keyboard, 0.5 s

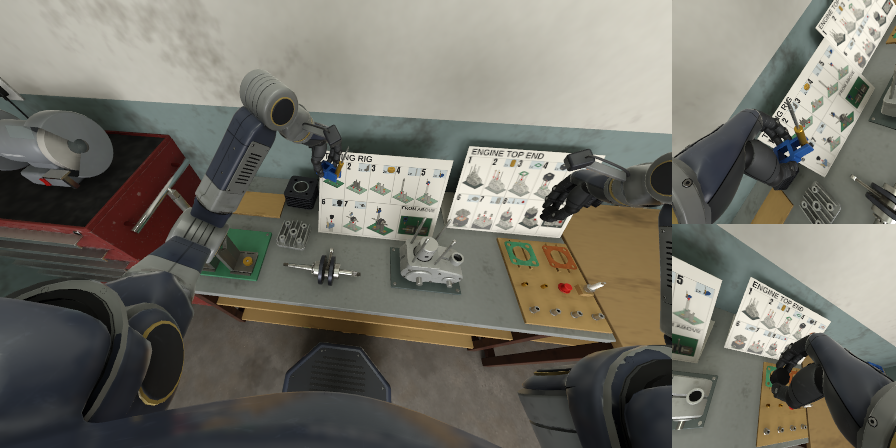R 479 391 305, 0 100 0, 47 0 88, 21, tips 15 27 124, 23 63 125, 6 64 125, -10 43 56, -22 42 51. L -25 384 438, 0 100 0, -58 0 -81, 28, tips 16 -24 124, 24 -67 126, 6 -67 125, -10 -43 56, -22 -42 51. Base. Camera 730, 0 82 57, 100 0 0

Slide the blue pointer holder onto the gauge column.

R> x15 L> x15 B 0 157 0.0
